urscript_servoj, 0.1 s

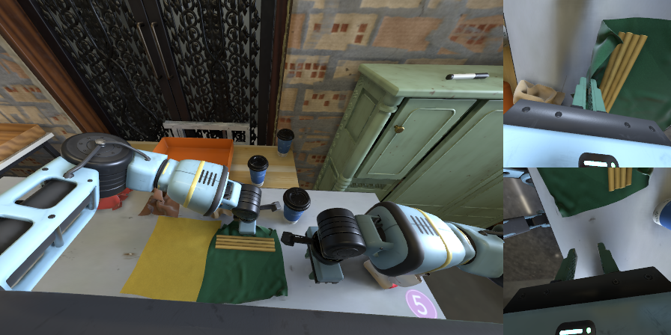R joints 79 43 -85 134 63 -94 -3, 304 -153 114, 0 -1 -100, 100 4 0, 40. L joints 105 13 -117 100 67 -64 6, 442 28 61, 20 0 -98, -98 0 -20, 6. Torso joints 461. Base. Head 3 45. Camera 161 4 630, 71 4 -71, 5 -100 0
servoj([1.3770, 0.7552, -1.4820, 2.3388, 1.0960, -1.6385, -0.0601]) # right
rq_move(163) # right
servoj([1.8332, 0.2282, -2.0426, 1.7423, 1.1689, -1.1114, 0.1026]) # left
rq_move(241) # left
set_torso([0.461])
set_base([0.000, 0.000, 0.0000])
set_head([0.0537, 0.7863])

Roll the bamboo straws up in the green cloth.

servoj([1.8535, 0.2203, -2.0727, 1.8342, 1.0634, -1.1399, 0.2379]) # left
rq_move(242) # left
set_base([0.000, 0.000, 0.0002])
